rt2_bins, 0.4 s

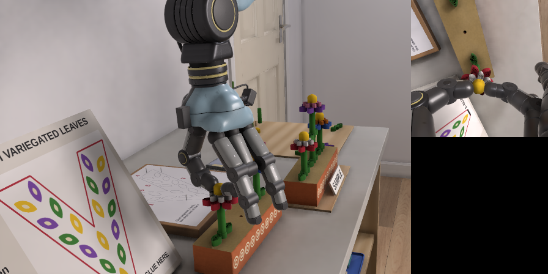R 492 737 131, -5 2 -100, -94 33 6, 13, tips 0 -21 156, 30 95 176, 0 16 158, -30 96 176. Camera 167 1375 442, 46 -84 -29, -89 -46 -7

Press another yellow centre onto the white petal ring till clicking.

0 128 128 134 128 128 128 255 128 128 128 128 127 128 128 127 127 128 128 128
